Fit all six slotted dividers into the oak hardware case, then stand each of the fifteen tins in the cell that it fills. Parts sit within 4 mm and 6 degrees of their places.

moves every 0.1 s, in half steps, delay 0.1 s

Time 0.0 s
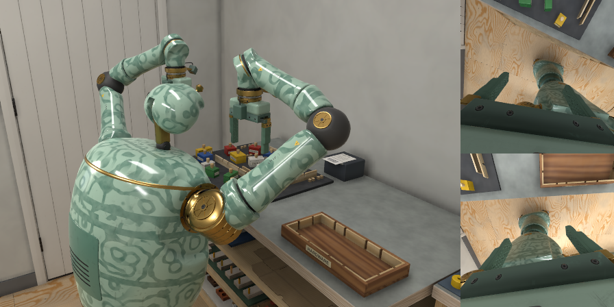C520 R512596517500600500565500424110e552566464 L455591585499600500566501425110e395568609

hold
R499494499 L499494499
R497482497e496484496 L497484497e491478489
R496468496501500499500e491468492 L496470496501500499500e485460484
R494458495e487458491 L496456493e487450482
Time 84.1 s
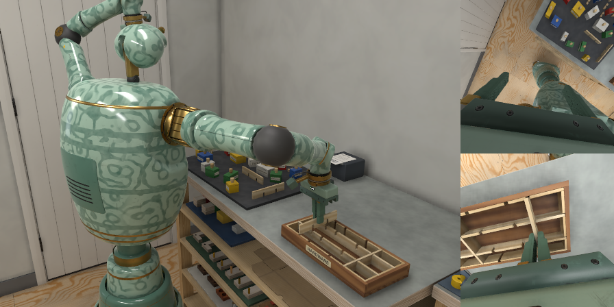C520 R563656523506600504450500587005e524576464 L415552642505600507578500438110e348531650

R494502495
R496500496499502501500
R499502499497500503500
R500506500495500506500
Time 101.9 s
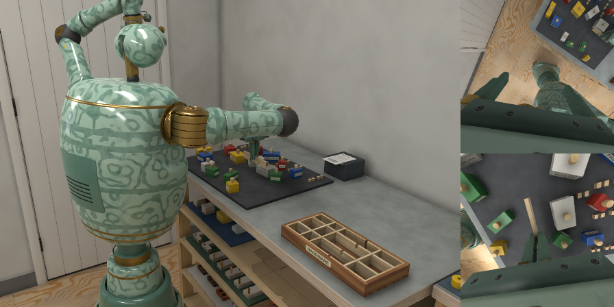C520 R524645628500600501583499556005e542589558 L414552642506600507578500438110e347531650

R582494423500468500500
R587498412497464500500
R586500408497464500500
R581500404500464500500
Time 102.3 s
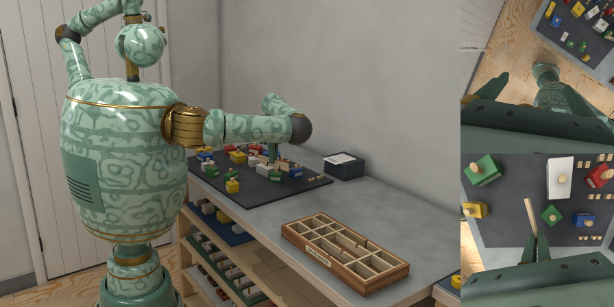C520 R543644610500600501566499575005e549591538 L415552642506600507578500438110e347531650

R577500400500464500500
R573498395497462500500
R568500391497462500500
R561500390500464500500
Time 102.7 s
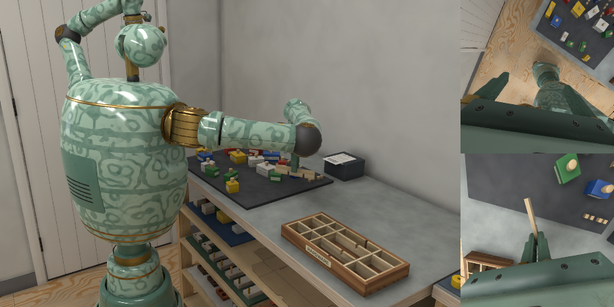C520 R559644587500600501541499591005e550591516 L415552642506600507578500438110e347531650

R555498388500464500500
R552498385497464500500
R547500382497464500500
R540500381500464500500
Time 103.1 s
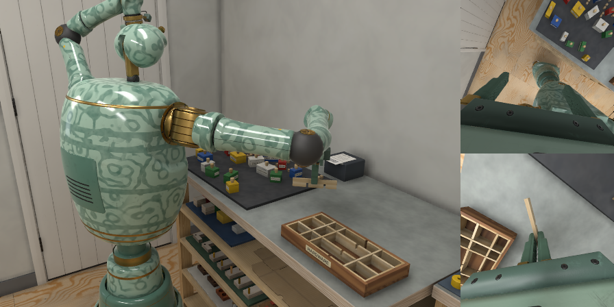C520 R572644559500600501512499599005e545588495 L415552642505600507578500438110e347531650

R535500380500462500500
R532498377499462499500
R525498376497464500500
R519500373499464501500
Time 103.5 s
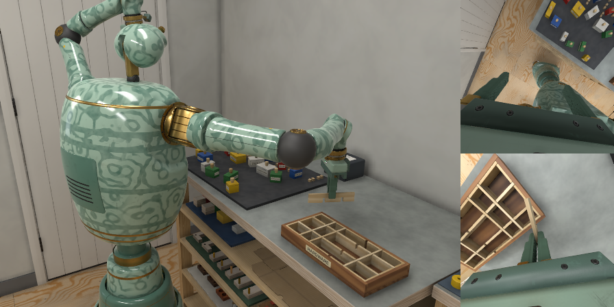C520 R578644532500600500484500599005e536582477 L415552642505600507578500438110e347531650

R514500374500462500500e447472437
R507500372500462500500e444476443
R501502375499464501500e449482452
R496514390499468501500
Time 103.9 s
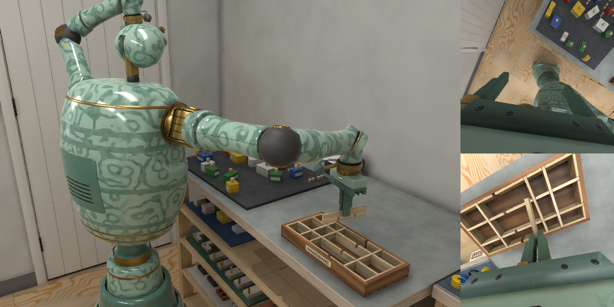C520 R579645507500600500460499592005e524576464 L415552642505600507578500438110e348531650

R495526414500474500500
R497534451499484499500
R499534483
R499522499
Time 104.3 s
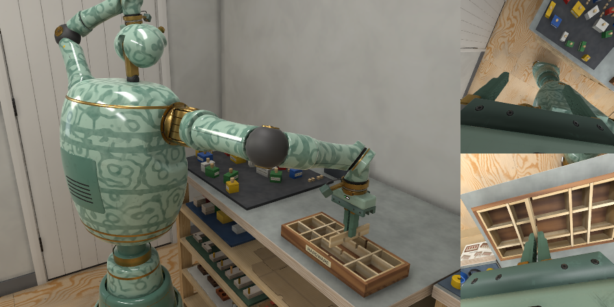C520 R579652495500600500449500586005e520575461 L415552642505600507578500438110e347531650

hold
hold
hold
R501500501
